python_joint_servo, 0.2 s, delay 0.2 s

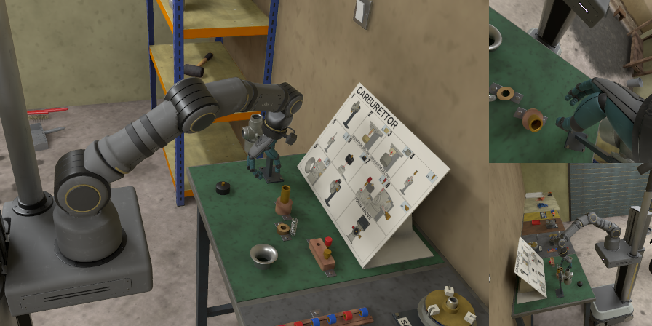R joints 1 51 34 68 -14 76 -134, 520 167 119, 38 -8 -92, -87 31 -39, 35, tips 12 16 104, 20 63 105, 5 63 105. Torso joints 578. Base. Camera 89 -865 903, 27 78 -56, 95 -29 6
arm.servo_j([0.025, 0.892, 0.588, 1.186, -0.251, 1.325, -2.335])
arm.gripper.move(0.035)
arm.move_thumb(0.012, 0.016, 0.104)
arm.move_index(0.020, 0.063, 0.105)
arm.move_middle(0.005, 0.063, 0.105)
torso.move(0.578)
base.move(0.000, 0.000, 0.000)

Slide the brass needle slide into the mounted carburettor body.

arm.servo_j([0.181, 0.977, 0.640, 1.117, -0.060, 1.278, -2.310])
arm.move_thumb(0.013, 0.016, 0.104)
arm.move_index(0.020, 0.062, 0.105)
